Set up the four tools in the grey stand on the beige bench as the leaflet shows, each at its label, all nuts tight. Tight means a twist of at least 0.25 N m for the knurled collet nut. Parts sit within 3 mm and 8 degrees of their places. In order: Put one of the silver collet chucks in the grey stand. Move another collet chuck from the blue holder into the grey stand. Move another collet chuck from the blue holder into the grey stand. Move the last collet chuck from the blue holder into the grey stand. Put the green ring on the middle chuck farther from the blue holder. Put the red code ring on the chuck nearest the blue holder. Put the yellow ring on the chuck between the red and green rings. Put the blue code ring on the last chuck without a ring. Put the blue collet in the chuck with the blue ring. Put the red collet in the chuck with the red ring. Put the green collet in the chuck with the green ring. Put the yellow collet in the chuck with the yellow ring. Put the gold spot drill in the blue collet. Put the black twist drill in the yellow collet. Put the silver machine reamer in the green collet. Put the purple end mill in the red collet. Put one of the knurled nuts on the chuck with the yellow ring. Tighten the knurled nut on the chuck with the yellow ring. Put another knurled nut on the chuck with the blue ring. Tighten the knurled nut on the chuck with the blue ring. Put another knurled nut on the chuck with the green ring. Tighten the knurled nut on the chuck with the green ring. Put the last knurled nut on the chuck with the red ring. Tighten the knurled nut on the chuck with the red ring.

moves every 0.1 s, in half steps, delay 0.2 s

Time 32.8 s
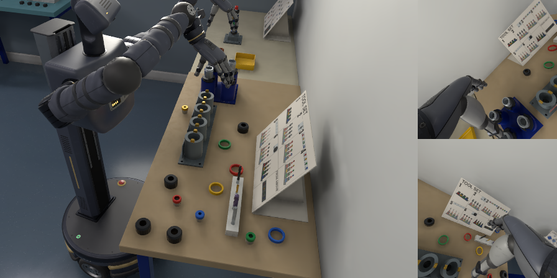C541 R521647498500600500593500463096t515488623i521606624m504606625r487607622l472604602e461615437 L532648609500600500407500537096t515512623i521394624m504394625r487393622l472396602e476665648

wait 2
R498502505504500500500
R498508513511498503500
R495514521517496507500e501506493
R491516527522496509500e500506491
R490516537530494509500e502510487
R485516546536494513500e503516485
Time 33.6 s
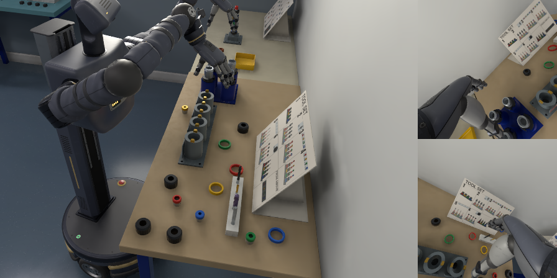C541 R520650502497599509594507465096t515488623i521606624m504606625r487607622l472604602e461616435 L532648610500600500407500537096t515512623i521394624m504394625r487393622l472396602e476665648

R481514550542496516500e504520482
R476510558550498519500e505522479
R472500564558500524500e504524478
R472488567564502528500e506528477
R471474565568506532500e504532473
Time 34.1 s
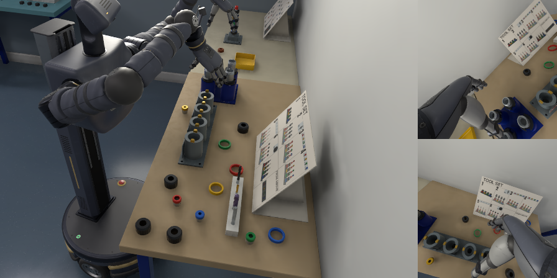C541 R514653518482587547592532476096t515488623i521606624m504606625r487607622l472604602e462621431 L532648610500600500407500537096t515512623i521394624m504394625r487393622l472396602e476665648

R471460562573510536500e503534471
R478444552578512541500e502536470
R489426540581516548500e502540470
R501416524584522553500e500542469
R518410504585526560500e498542470
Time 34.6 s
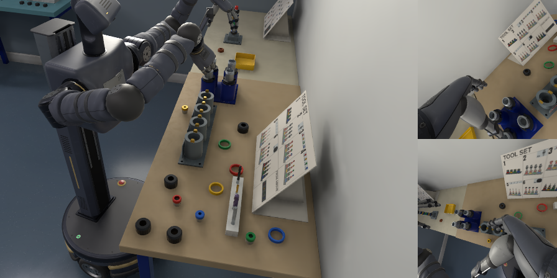C541 R507640536468529590574568505096t515488623i521606624m504606625r487607622l472604602e463630423 L532648610500600500407500537096t515512623i521394624m504394625r487393622l472396602e476665648

R537408481586528566500e497546468
R557416457584532571500e495546469
R575432432584536576500e492548468
R591456410584538578500e491550469
R600482394582538584500
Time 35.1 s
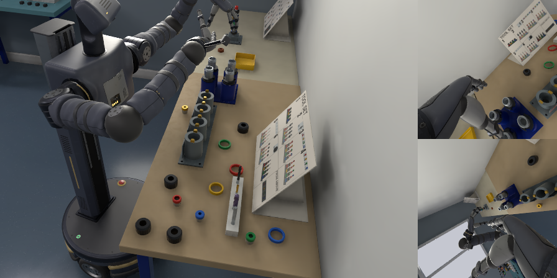C541 R518613532504444583534578552096t515488623i521606624m504606625r487607622l472604602e462642415 L532648610500600500407500537096t515512623i521394624m504394625r487393622l472396602e476665648

R599502383582538588500
R587516381583536590500
R570528383585532591500
R552544387585532589500
R536562396584532587500
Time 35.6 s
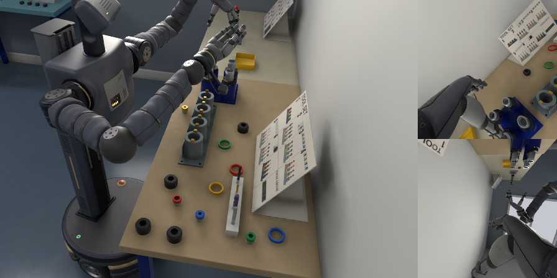C541 R546611499578439514510535593096t515488623i521606624m504606625r487607622l472604602e458650408 L532648609500600500407500537096t515512623i521394624m504394625r487393622l472396602e476665648

R516578406581534582500
R499590415577536579500e485512485
R483594423573538575500e480500483
R467586423568540571500
R453572414567546564500
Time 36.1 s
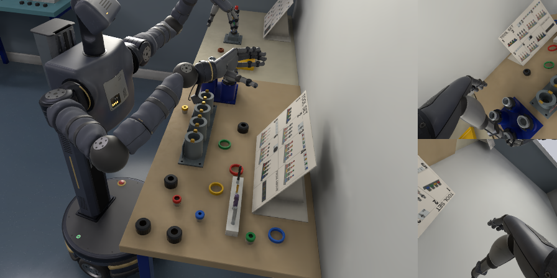C541 R552634471592522467538476590096t515488623i521606624m504606625r487607622l472604602e453652403 L532648609500600500407500537096t515512623i521394624m504394625r487393622l472396602e476665648

R442558406563550557500
R434550408558550551500
R430540417553550547500
R428532431546546541500
R430526444540542538500
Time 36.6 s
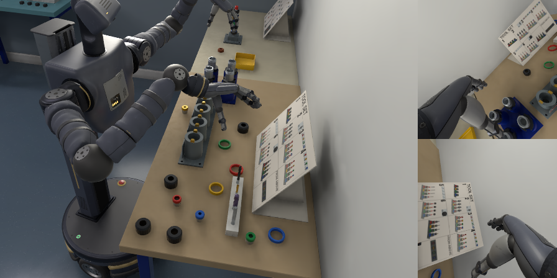C541 R535655447547583470585468542096t515488623i521606624m504606625r487607622l472604602e442655396 L532648609500600500407500537096t515512623i521394624m504394625r487393622l472396602e476665648

R436522454534538532500
R442516462528532528500
R449510470522528525500
R457506477516522519500
R468506485512516514500
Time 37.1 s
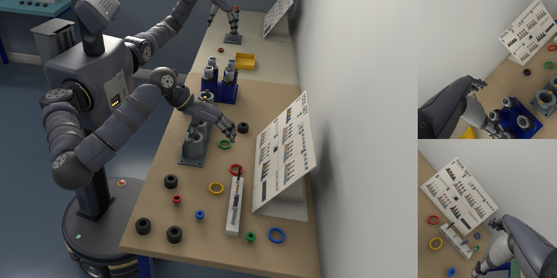C541 R516662435510599492599490501096t515488623i521606624m504606625r487607622l472604602e433655391 L532648609500600500407500537096t515512623i521394624m504394625r487393622l472396602e476665648

R478504489508512512500
R490500494
R496500497501502502500
hold
hold
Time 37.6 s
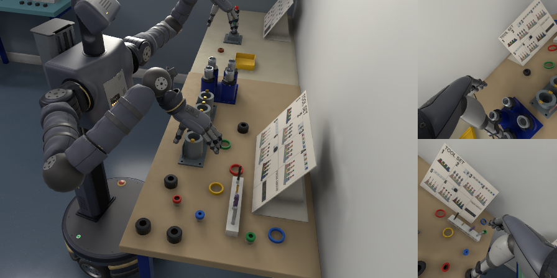C541 R509663432500600500599500488096t515488623i521606624m504606625r487607622l472604602e430655390 L532648609500600500407500537096t515512623i521394624m504394625r487393622l472396602e476665648

hold
Lr500503501
Li501500500m501500500r500525500l501510505
Li502500500m502500500r501555484l504540505
Li502500500r502559458l507562483
Lr502537446l506552456
Lr501512463l503524456
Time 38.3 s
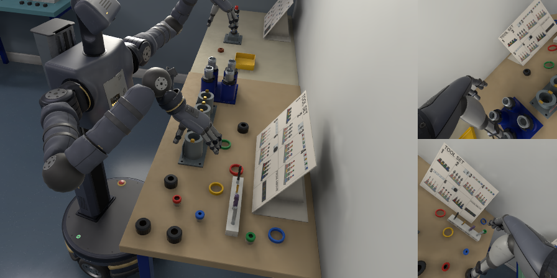C541 R509663432500600500599500488096t515488623i521606624m504606625r487607622l472604602e430655390 L532648610500600500407500537096t515512623i523395624m506394625r488448605l476438606e476665648

Lr501501485l500502474
Lr501500496l500499494
L497504504500502500500t500495501i500508501m500505500l500499497
L494522519500510500500t500488501i500515501m500512500r500500499
L491544534500516500500t500488501i501514501m500512500
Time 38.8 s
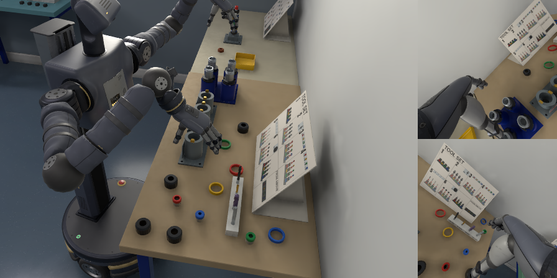C541 R509663432500600500599500488096t515488623i521606624m504606625r487607622l472604602e430655390 L531649610500600500408500538096t515509624i523400625m506397625r490460566l478461561e476666648

L489562548500522500500t500487500i501511500m500512500e491574496
L487572557500528500500t500488500i500511500m500512500e474574498
L484576560500530500500t500487500i500511500m500512500e462566500
L483572558502530499500t500494500i500504500m500510500e462552500
L486570550502530499500t500496500i500503500m501505500e463544499
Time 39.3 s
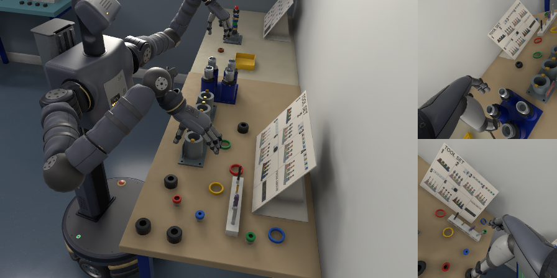C541 R509663432500600500599500488096t515488623i521606624m504606625r487607622l472604602e430655390 L528667624500600500419501559055t515489624i524420626m506417625r490460566l478461560e471684647

R500500500 L489568540500530500500t500497500m501503500e468534499
L492572531501524502500t500496500i500504500r500500499l501500499e460530501
L494574523501518502500t501486499i499508499m500507499r500500497l501500497e450522503
L497568515500514500500t500496500i500502500m500503500r500500499l500500499e451512505
L497556508500512500500t500502500i500498500m500499500r500500501e458504506
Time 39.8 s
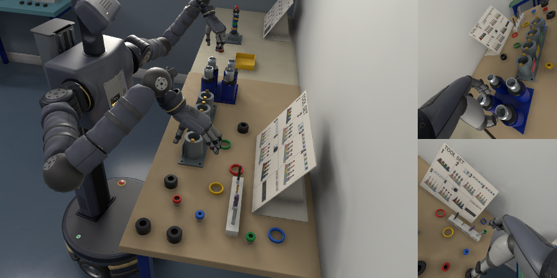C541 R509663432500600500599500488096t515488623i521606624m504606625r487607622l472604602e430655390 L526685633500600500434500575044t515482624i524424625m507422625r490460565l479461559e460694647

L498532501l500500501e473500505
hold
Li500499500
hold
L500504500
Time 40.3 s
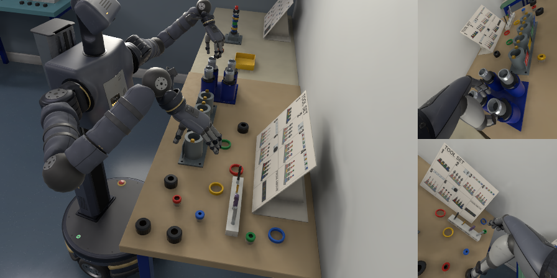C541 R509663432500600500599500488096t515488623i521606624m504606625r487607622l472604602e430655390 L525693634500600500438500578047t515484624i524422625m507422625r490460566l479461559e454695648

L501520502e485500501
L501534502e472500503
L498540501e473506500
L498536501
L501522502
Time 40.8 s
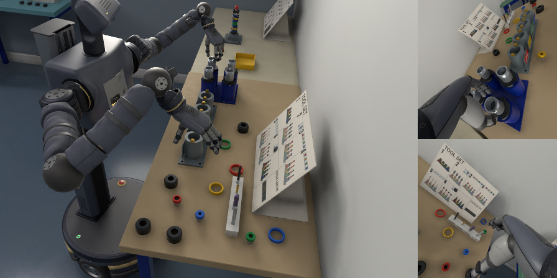C541 R509663432500600500599500488096t515488623i521606624m504606625r487607622l472604602e430655390 L525700635500600500438500578047t515484624i524422625m507422625r490460566l479461559e449695649

hold
L500500500
hold
Lt500495500i500505500m500505500
L500500500
L500502500t500495500i500505500m500505500
L500504500t500496500i500505500m500505500
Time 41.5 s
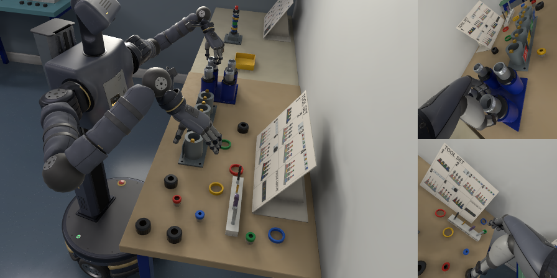C541 R509663432500600500599500488096t515488623i521606624m504606625r487607622l472604602e430655390 L525702635500600500438500578043t515482624i524424625m507424625r490460566l479461559e448696648

Lt500496500i500505500m500505500
Lt500501500i500502500m500502500
L500498500t501486497i499507498m499506498r500500499l500500499
Lt502471491i498514496m499513495r500500497l500500497
L498496501t504461485i498519494m499518493l501500497
Lr500500497
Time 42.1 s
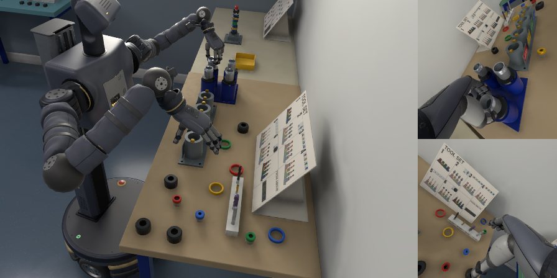C541 R509663432500600500599500488096t515488623i521606624m504606625r487607622l472604602e430655390 L525702635500600500438500578032t515477624i523430625m506430625r490460564l478461557e448696648

L500492500t504463485i498521494m499519493r500500497l501499498
L499490498t504463485l501499498
L499482498r500500497l500500498
L499458498501502497500r500500497l500500498
L499432498501504497500e523466510
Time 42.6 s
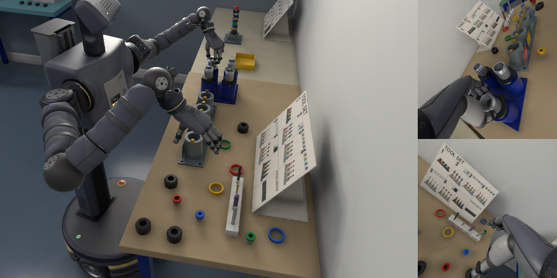C541 R509663432500600500599500488096t515488623i521606624m504606625r487607622l472604602e430655390 L525702635499600500438500578031t515476624i524430626m505431625r490460560l479460554e448696648

L498398496500506500500r500499498l500499498e530440518
L498382496500508500500e542434516
L499380494500508500500e552438509
L498386488500506500500r499499499l500499499e549442504
L495392469500508500500
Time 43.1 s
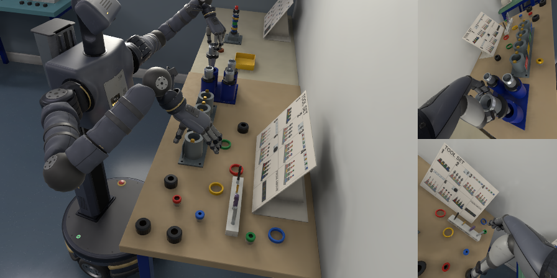C541 R509663432500600500599500488096t515488623i521606624m504606625r487607622l472604602e430655390 L526678635500600500442501582031t515476624i524430626m505431625r491459558l479459552e458683651

L491404448503508501500
L490426424503510501500i497521493r500499499
L487448405500510500500
L487468396498510501500
L486482395498508501500
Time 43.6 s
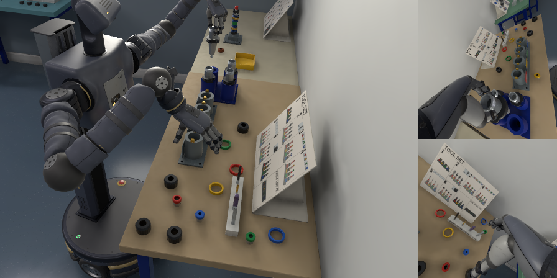C541 R509663432500600500599500488096t515488623i521606624m504606625r487607622l472604602e430655390 L524657619500600501449500586031t515476624i524430626m505431625r490458556l478458551e469671651

L485488393499508498500
L487492392499508498500
L487498392498510501500
L487512396498510501500
L488538412497510499500
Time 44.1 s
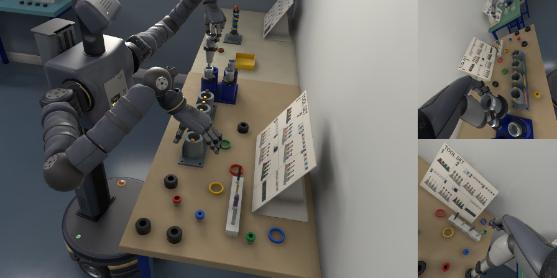C541 R509663432500600500599500488096t515488623i521606624m504606625r487607622l472604602e430655390 L520656590500600501457499590031t515476624i524430626m505431625r490458556l478458551e474665649

L491562430497508499500
L494582458497508499500
L497596481497508499500
L500600496497506499500e459540512
L500596500499506498500e460536510
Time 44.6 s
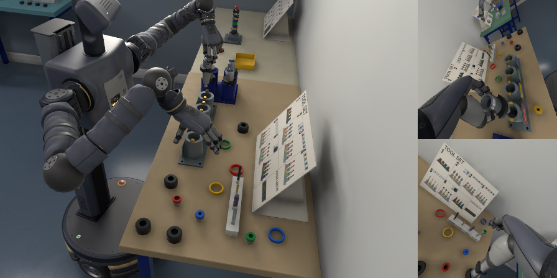C541 R509663432500600500599500488096t515488623i521606624m504606625r487607622l472604602e430655390 L518675574500600501465499594031t515476624i524430626m505431625r490458556l478458551e471669650

L498582501500504500500
L497560499499504498500
L497528499
hold
hold
